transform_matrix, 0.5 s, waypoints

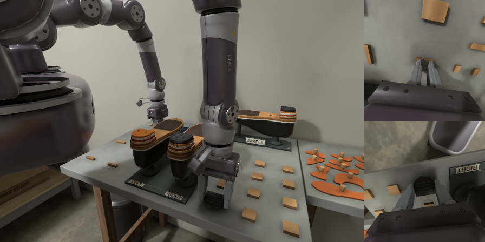R 382 -162 24, 0 0 -100, -51 86 0, 52. L 460 318 23, 0 0 -100, 86 52 0, 18. Base. Camera 107 -452 359, 50 80 -32, 85 -53 -1
right matrix: -0.857 -0.515 0.000 0.382 -0.515 0.857 -0.001 -0.162 0.001 -0.001 -1.000 0.024; gripper: 0.052
left matrix: -0.515 0.857 0.001 0.460 0.857 0.515 -0.002 0.318 -0.002 0.000 -1.000 0.023; gripper: 0.018
base: 0.000 0.000 0.000

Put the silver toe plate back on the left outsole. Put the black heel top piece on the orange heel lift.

right matrix: -0.857 -0.515 0.000 0.383 -0.515 0.857 -0.001 -0.161 0.001 -0.001 -1.000 0.068; gripper: 0.042
left matrix: -0.515 0.857 0.002 0.459 0.857 0.515 -0.001 0.318 -0.002 0.001 -1.000 0.068; gripper: 0.000
